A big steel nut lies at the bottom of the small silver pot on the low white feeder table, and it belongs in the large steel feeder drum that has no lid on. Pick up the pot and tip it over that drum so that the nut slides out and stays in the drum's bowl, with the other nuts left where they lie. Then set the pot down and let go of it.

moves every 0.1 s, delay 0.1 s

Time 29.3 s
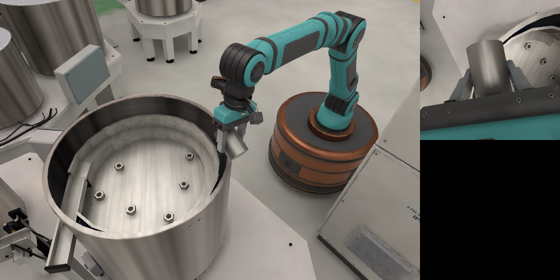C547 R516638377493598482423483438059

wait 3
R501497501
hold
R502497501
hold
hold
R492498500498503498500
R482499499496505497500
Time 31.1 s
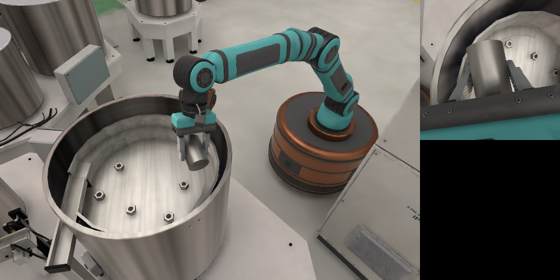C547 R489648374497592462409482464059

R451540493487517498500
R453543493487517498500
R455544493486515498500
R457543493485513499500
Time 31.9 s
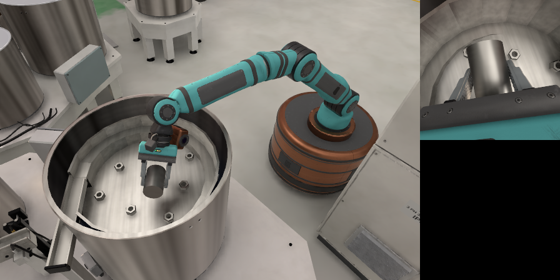C547 R458677368485577438402482501059

R481520493488504501500
R486512494488503501500
R493503495488502501500
R497495496488501501500
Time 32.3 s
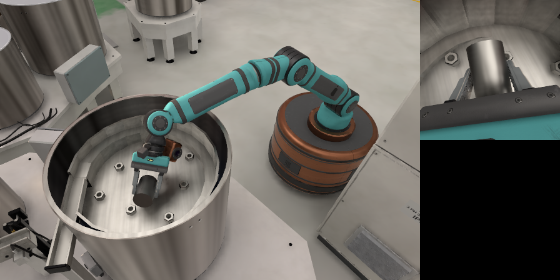C547 R450686365481567428402482509059

R500487497488500501500
R501483497488500500500
R501481497488500500500
R501479497488500500500
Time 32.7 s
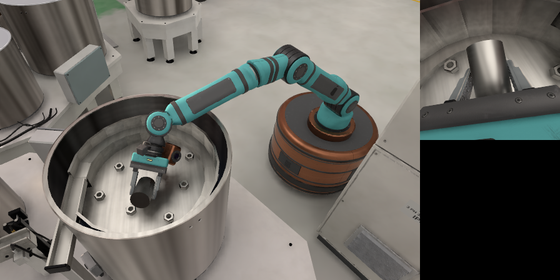C547 R449684364481558421402483511059

R501479497488500501500
R501479498489500501500
R501484499
hold
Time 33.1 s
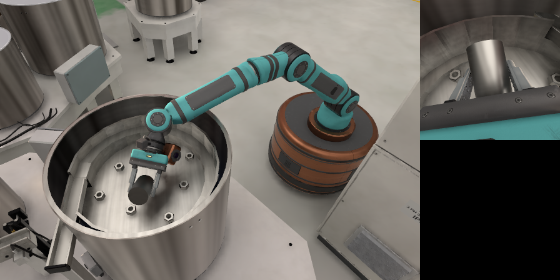C547 R449678362480547414402484514059

R501494501
R502495501
R508490502503498500500
R517482502507497500500
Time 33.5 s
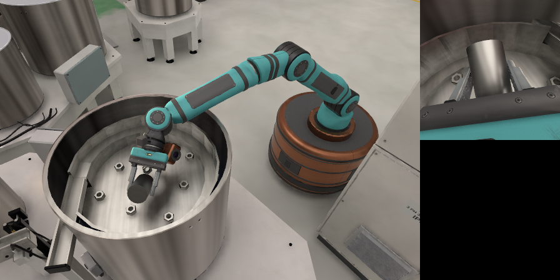C547 R449676362480545413402484514059

R527473502512495500500
R535466503515493500500
R541462504518491501500
R545460505519489502500
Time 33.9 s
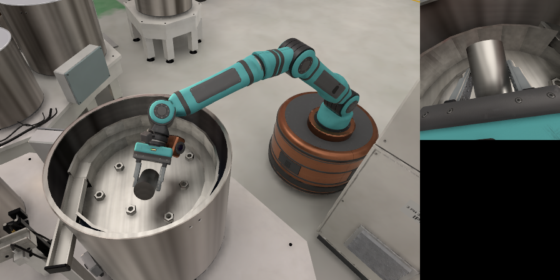C547 R456669363485554417402483507059

R548460507519488502500
R550460508519486502500
R552462509518485503500
R552463509517485503500
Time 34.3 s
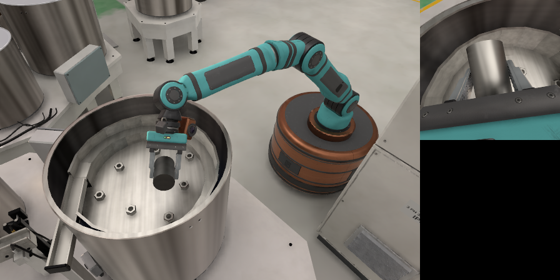C547 R471657364493571429402481491059

R554466509517484504500
R555468509517484505500
R556473510517484506500
R556476510517485507500
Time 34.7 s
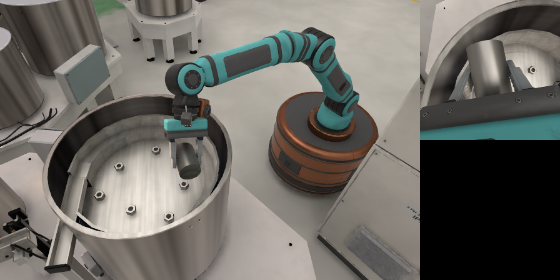C547 R488647367501583444407481470059

R556481509517485507500
R555485508516486508500
R551490507514487508500
R546495506512488507500
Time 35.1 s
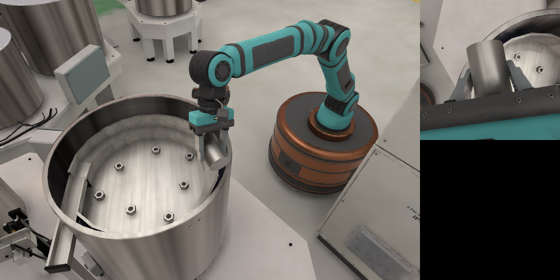C547 R506640370502592461415481451059

R539498506510490506500
R531500504509492505500
R521500503
R512499502503497502500
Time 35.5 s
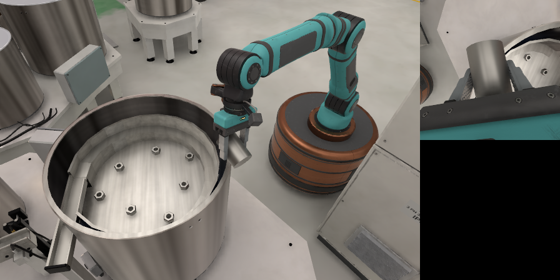C547 R519640371498596474423482439059

hold
R502498501
hold
hold
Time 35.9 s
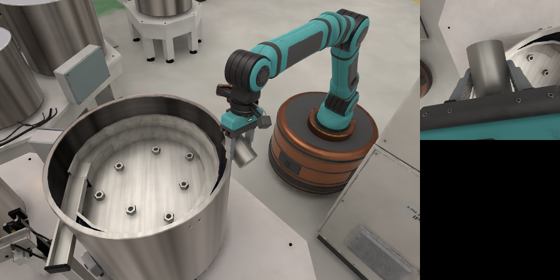C547 R522641372497597476425482436059

R509500501502498501500
R517504502504495503500
R527511501507492506500
R534517501509490508500
R537527501511488510500
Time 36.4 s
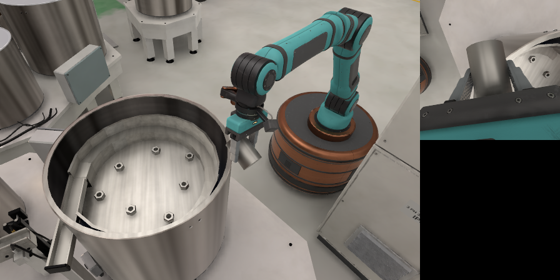C547 R526643372495598480428483432059

R537535500512487512500
R533542499512486513500
R529546498512485513500
R523549498511484514500
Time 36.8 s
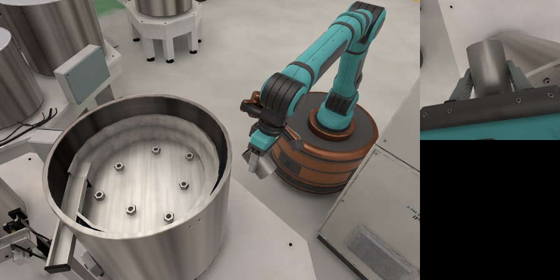C547 R539656371483598493443484419059

R518551498511484514500
R515553497510485515500
R512553497509485516500
R508553497509485516500
